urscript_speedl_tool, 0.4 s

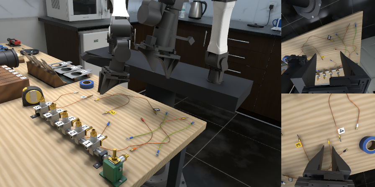R -132 377 804, -19 98 -12, -44 2 90, 25. L 89 269 757, -18 97 -13, 57 0 -82, 75. Camera 419, 3 43 90, 100 -6 0

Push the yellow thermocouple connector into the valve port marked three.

speedl(in_tool([-0.006, 0.002, 0.038, -0.02, -0.01, -0.04]), a=5) # right
rq_move(169) # right
speedl(in_tool([0.000, 0.000, 0.000, 0.00, 0.00, 0.00]), a=5) # left
rq_move(0) # left
